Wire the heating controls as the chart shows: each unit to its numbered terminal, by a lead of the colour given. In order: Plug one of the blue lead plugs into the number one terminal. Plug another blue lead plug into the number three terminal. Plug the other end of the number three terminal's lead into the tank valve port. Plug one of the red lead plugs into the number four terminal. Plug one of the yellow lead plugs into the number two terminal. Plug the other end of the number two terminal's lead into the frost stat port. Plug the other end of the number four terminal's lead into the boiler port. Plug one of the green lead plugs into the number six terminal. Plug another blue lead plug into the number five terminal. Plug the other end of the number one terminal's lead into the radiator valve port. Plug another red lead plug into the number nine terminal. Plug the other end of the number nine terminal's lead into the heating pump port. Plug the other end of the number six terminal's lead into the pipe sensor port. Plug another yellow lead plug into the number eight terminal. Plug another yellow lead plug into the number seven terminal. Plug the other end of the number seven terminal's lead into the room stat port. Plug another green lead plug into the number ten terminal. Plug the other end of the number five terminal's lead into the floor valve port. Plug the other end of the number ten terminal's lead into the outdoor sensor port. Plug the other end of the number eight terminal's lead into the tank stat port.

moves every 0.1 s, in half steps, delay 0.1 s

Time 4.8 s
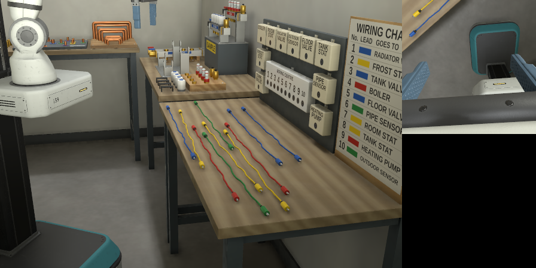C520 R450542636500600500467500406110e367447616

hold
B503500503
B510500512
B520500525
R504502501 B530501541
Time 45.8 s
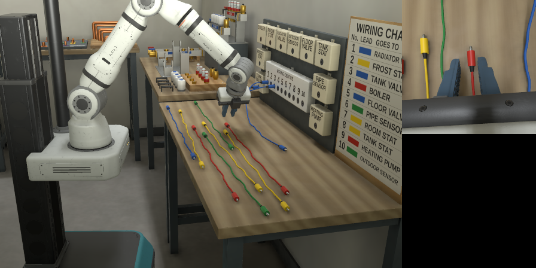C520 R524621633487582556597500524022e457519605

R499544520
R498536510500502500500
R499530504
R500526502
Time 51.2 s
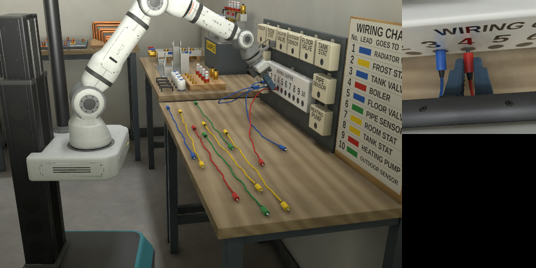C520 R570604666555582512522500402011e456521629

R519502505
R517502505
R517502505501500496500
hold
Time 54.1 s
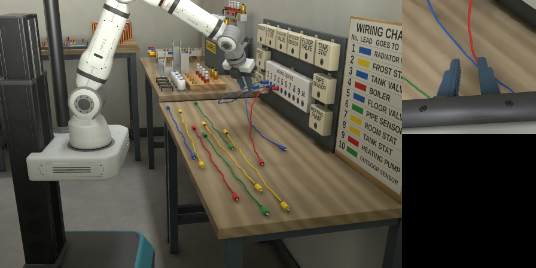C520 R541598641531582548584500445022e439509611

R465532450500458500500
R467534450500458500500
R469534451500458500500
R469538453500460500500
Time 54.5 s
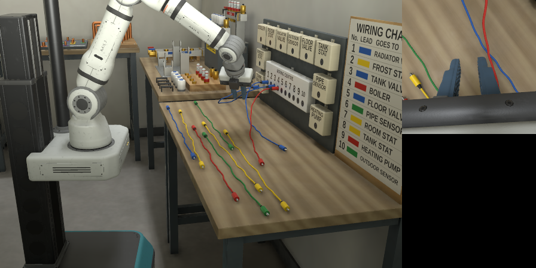C520 R534605631517582555596500471022e442511606

R469540453500460502500
R469542453500460502500
R469542453500458500500
R469542455500462500500
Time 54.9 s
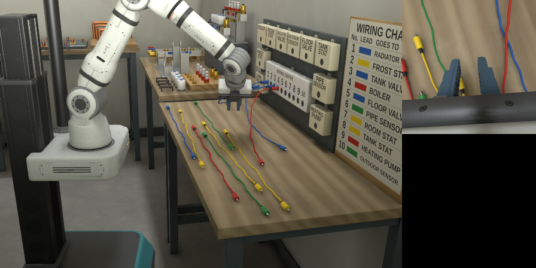C520 R527613621500582557600500500022e449514601

R469544455500468500500
R475534464500478500500
R485518481500488500500
hold
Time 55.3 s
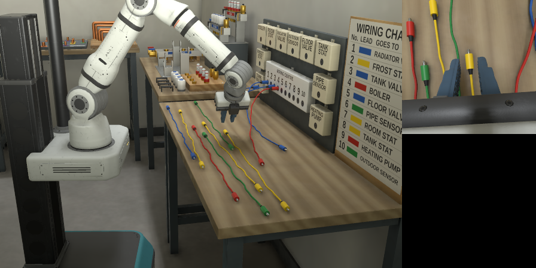C520 R522621613489582556598499520022e455518597

hold
hold
R505520509
R505540517500498500500
R506544515
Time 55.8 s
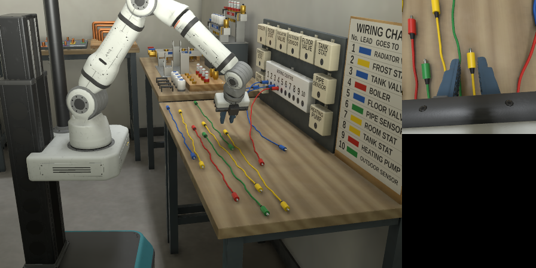C520 R522622613489582556598499520022e456519597

R503534509
R500528502
R500528502
R500518500
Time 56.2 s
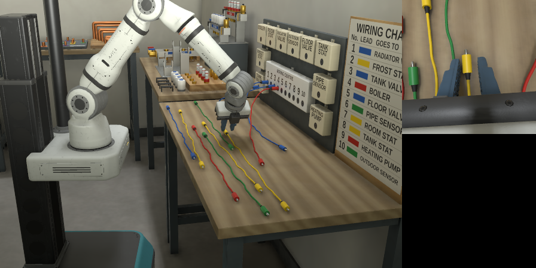C520 R523630615488582556598500521022e460522597

hold
hold
R498498500500500500477
hold
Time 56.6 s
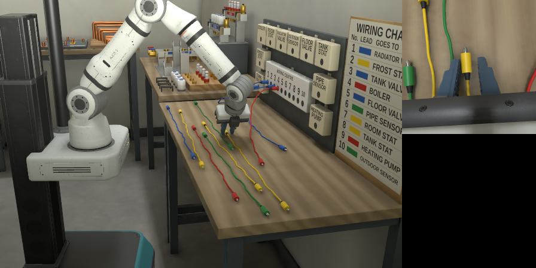C520 R523632615488582556598500521022e461523597

hold
hold
hold
hold
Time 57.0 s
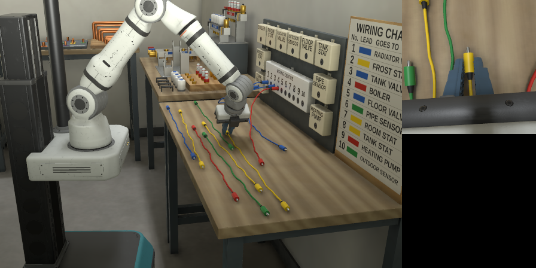C520 R522632615488582556598500521012e461523597

hold
R502470502
R503442505500504500500
R506422515498516500500
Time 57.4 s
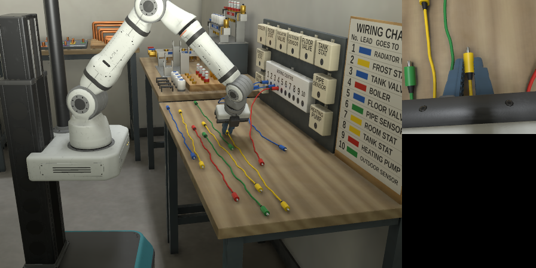C520 R523631615488582556598500521012e460522597

R508424528500528500500
R514432541500536500500
R514444549500538500500
R517454555500538500500
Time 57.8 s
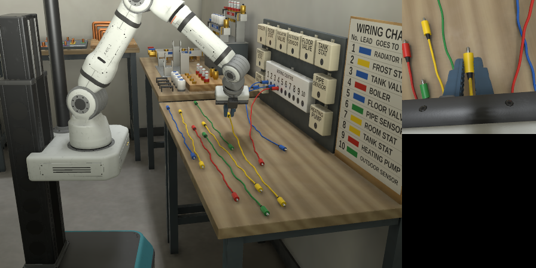C520 R524616620498582557600500505012e450515600

R519460558502538500500
R521466560500538500500
R520472562500538500500
R520474564500538498500
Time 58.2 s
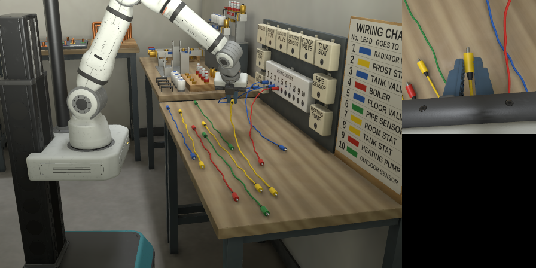C520 R528607632512582556598500478012e442511606

R522478564500538498500
R522482564500538500500
R524484567500538500500
R524486565500538498500
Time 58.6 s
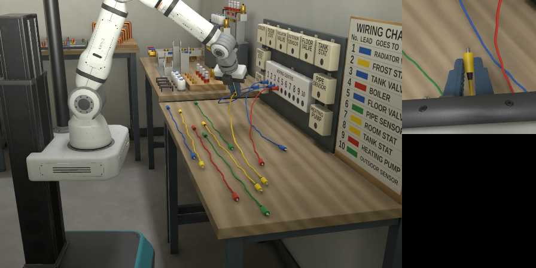C520 R533603645527582550588500453012e437508611

R526488565500538498500
R526492565500538500500
R528494563500538500500
R528496563500538500500
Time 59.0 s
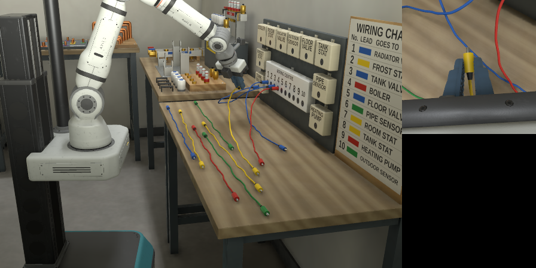C520 R538600659540582541572500431012e435508617

R531498562502538498500
R535500562502538498500
R537504559502538500500
R544506556500538500500
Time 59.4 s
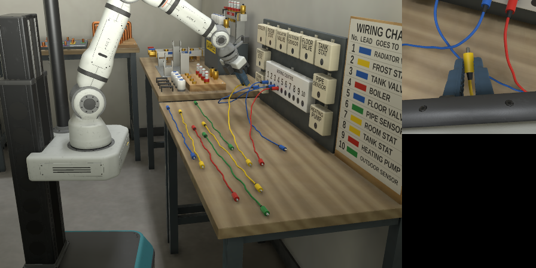C520 R544600671549582529552500414012e438510624

R547512548500538500500
R553516539500534498500
R554516529500526498500
R536510516502516500500
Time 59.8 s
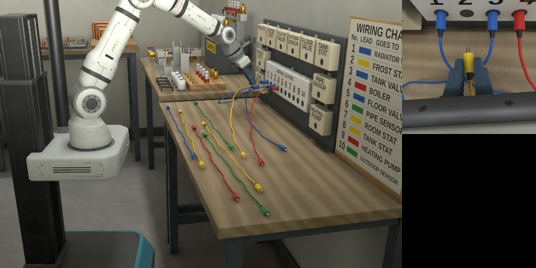C520 R554602681555582516528499404012e447516633

R513504506502506500500
hold
hold
hold
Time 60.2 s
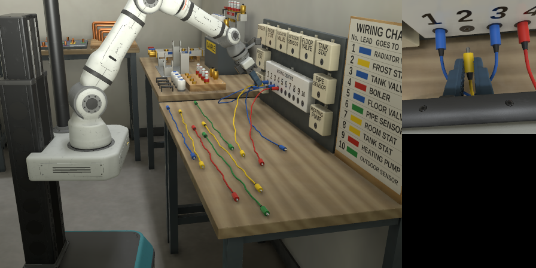C520 R558604683556582513522500402012e450519636

hold
hold
R514498502
R526496504500500502500
R532498505
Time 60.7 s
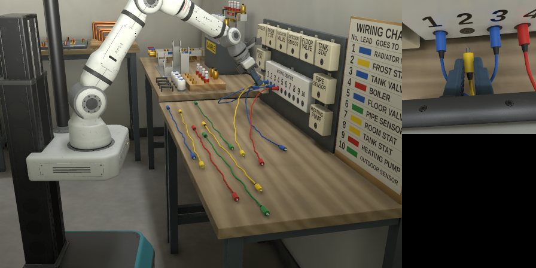C520 R560604684556582513522500402012e451519636

R530500505
R525500506500500498500
R521502505
R519502505501502496500
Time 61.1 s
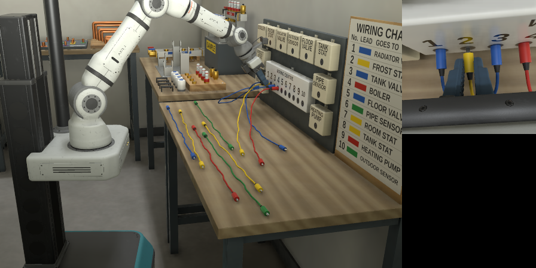C520 R565604685556582513522500402012e455523637

R523502506
R525504506501500494500
R527504506
hold
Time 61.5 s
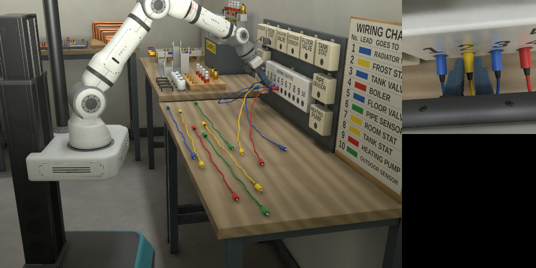C520 R567604685556582512521500402012e457524638

R521504505
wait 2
R508500501502500498500
R498498500500500500500
R496498499
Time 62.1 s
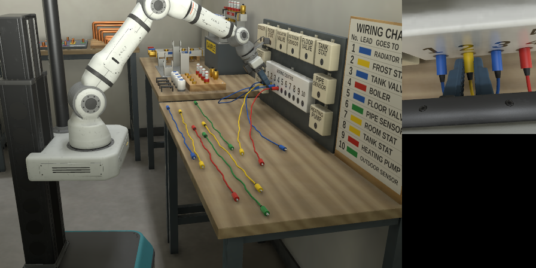C520 R567604685556582512521500402012e457524638

R496498497500500500500
hold
hold
R496498499500500502511
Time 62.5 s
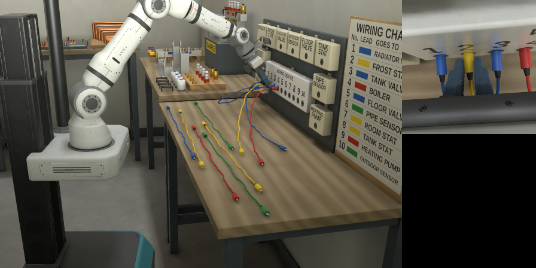C520 R567604685556582512521500402012e457524638

hold
hold
hold
R496496497
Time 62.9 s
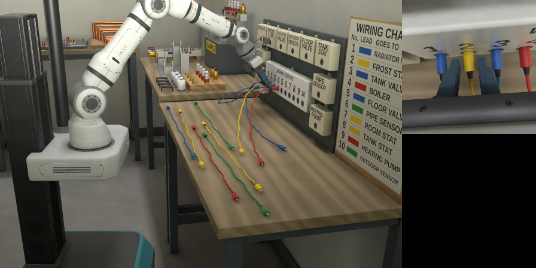C520 R567603685555583512522500402023e457524638

R483476493
R464454486500504500500
R447448467500514500500
R439456448500528500500
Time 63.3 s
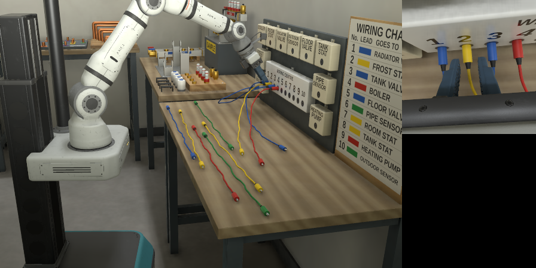C520 R562598683555583511520500402023e453521636

R442470430500536500500
R448482423500538500500
R455492416500538500500
R459498412498538500500
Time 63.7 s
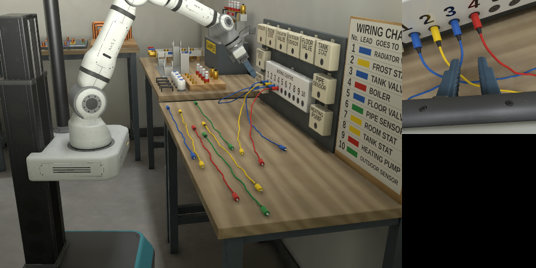C520 R550592669556583498495500400023e441513630

R466502409498538500500
R470506408500538500500
R474510409500540500500
R476512407500540500500
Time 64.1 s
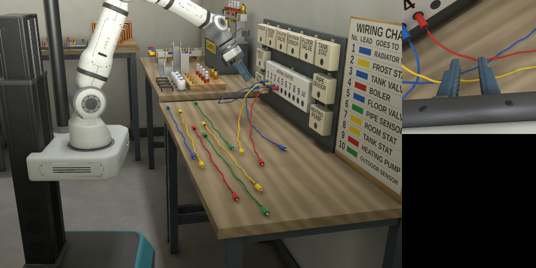C520 R543593651554582483469501405023e435509625

R480514408498538500500
R483516406498538500500
R484518408500538502500
R484520408500540502500
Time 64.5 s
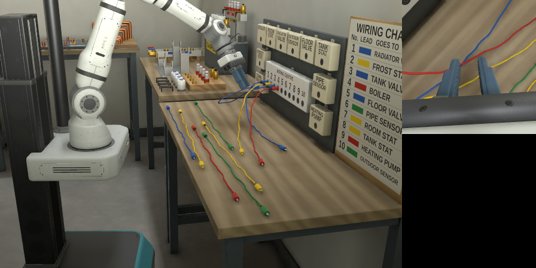C520 R539596632548582468444500417023e433508621

R487522407500540500500
R488524409498538500500
R490526409498538500500
R492528412498538500500
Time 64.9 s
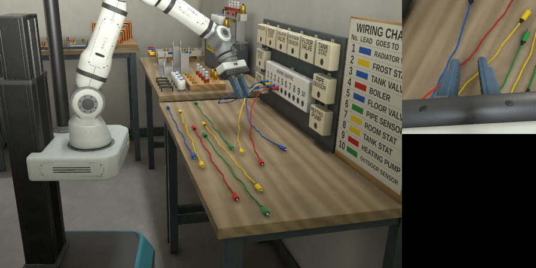C520 R537601613537582457424500435023e435508618

R492532414500538500500
R492534414500538500500
R491538416498538500500
R491540418498538500500
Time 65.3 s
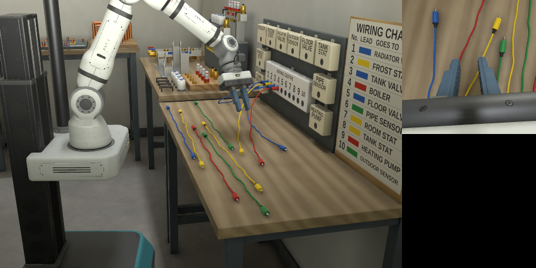C520 R535607595524582449409500458023e441510615

R491544420500538500500
R490546421500538500500
R489546427498532500500
R487542439498524500500
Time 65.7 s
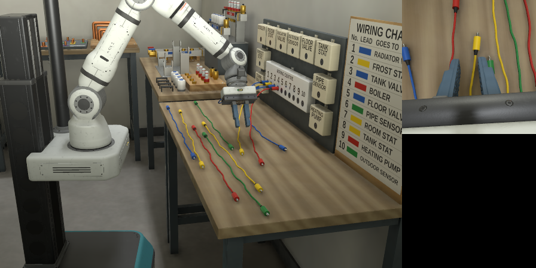C520 R533617579510582444401500483023e450515611

R490526462500514500500
hold
hold
hold
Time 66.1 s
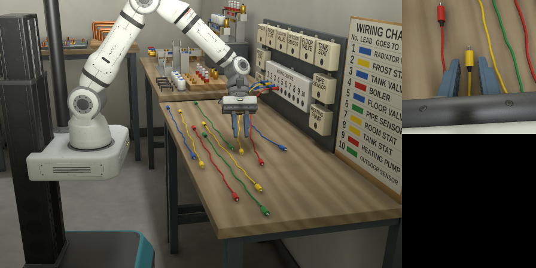C520 R531621572505582443400500492023e455517608

hold
hold
R502520490500506500500
R503538480500510500500
R503544478500510500500
